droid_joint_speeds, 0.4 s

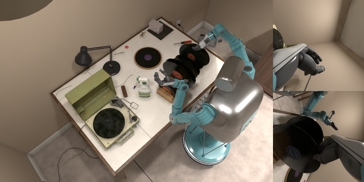R joints 86 48 -34 112 101 -78 -53, 516 -156 338, 58 22 -78, -23 97 10, 0, tips 16 40 123, 21 53 125, 3 52 125. L joints 40 9 -26 137 107 72 -30, 496 265 443, 76 2 65, -4 -100 8, 18, tips 15 -31 124, 21 -63 125, 4 -63 125. Torso joints 198. Base. Camera -33 871 1609, 39 -30 -87, -67 -74 -5

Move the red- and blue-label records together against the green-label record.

[0.02, -0.12, -0.12, 0.08, -0.10, 0.12, 0.12, 1.00, -0.003, -0.002, 0.000, 0.000, 0.000, 0.000, 0.000, 0.003, 0.004, 0.00, 0.00, 0.00, 0.00, 0.00, 0.00, 0.00, 0.81, 0.000, 0.000, 0.000, 0.000, 0.000, 0.000, 0.000, 0.000, 0.000, 0.001, 0.000, 0.000, 0.000]
